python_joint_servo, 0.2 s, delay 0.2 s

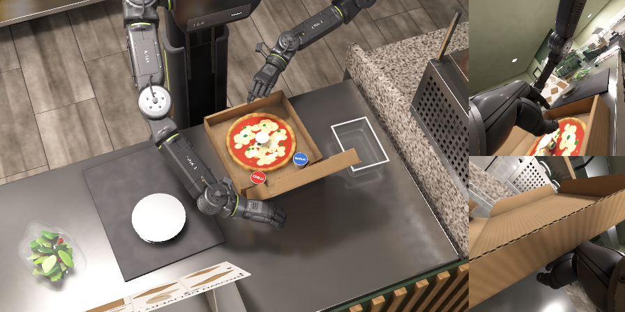R joints 68 15 -85 33 -23 42 86, 693 -40 83, 24 47 -85, 39 76 53, 12, tips 13 27 105, 18 52 106, 4 52 105, -10 52 103, -23 54 92. L joints 12 62 -69 142 -43 -25 83, 309 36 110, 36 -55 -75, -53 54 -66, 14, tips 13 -21 105, 12 -58 105, 6 -37 62, -9 -34 55, -18 -33 50. Torso joints 833. Base. Camera 1406 -475 1736, -48 20 -85, 36 93 2
right.servo_j([1.184, 0.267, -1.478, 0.579, -0.403, 0.726, 1.500])
right.gripper.move(0.012)
right.move_thumb(0.013, 0.027, 0.105)
right.move_index(0.018, 0.052, 0.106)
right.move_middle(0.004, 0.052, 0.105)
right.move_ring(-0.010, 0.052, 0.103)
right.move_little(-0.023, 0.054, 0.092)
left.servo_j([0.213, 1.080, -1.209, 2.474, -0.753, -0.433, 1.444])
left.gripper.move(0.014)
left.move_thumb(0.013, -0.021, 0.105)
left.move_index(0.012, -0.058, 0.105)
left.move_middle(0.006, -0.037, 0.062)
left.move_ring(-0.009, -0.034, 0.055)
left.move_little(-0.018, -0.033, 0.050)
torso.move(0.833)
base.move(0.000, 0.000, 0.000)

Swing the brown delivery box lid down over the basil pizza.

right.servo_j([1.183, 0.271, -1.479, 0.587, -0.404, 0.719, 1.500])
right.move_index(0.017, 0.052, 0.106)
right.move_middle(0.004, 0.051, 0.105)
left.servo_j([0.473, 0.939, -1.557, 2.432, -0.431, -0.507, 1.008])
left.move_thumb(0.012, -0.020, 0.105)
left.move_middle(0.006, -0.037, 0.063)
left.move_little(-0.018, -0.033, 0.049)
